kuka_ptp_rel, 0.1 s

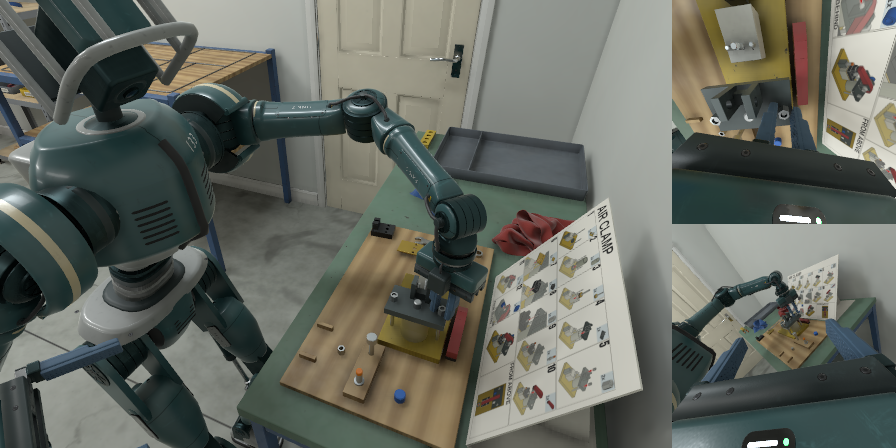R joints -21 30 59 134 -56 79 -24, 293 -302 1149, 57 82 -7, 77 -57 -30, 110. L joints 97 18 -109 65 -77 78 114, 570 111 967, -1 1 -100, 93 -36 -1, 19. Torso joints 428. Base. Camera 600 -424 1542, -33 73 -60, 92 39 -3

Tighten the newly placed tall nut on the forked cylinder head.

L: PTP_REL {A1 0.13, A2 -0.09, A3 -0.28, A4 -0.07, A5 0.26, A6 -0.12, A7 5.92}
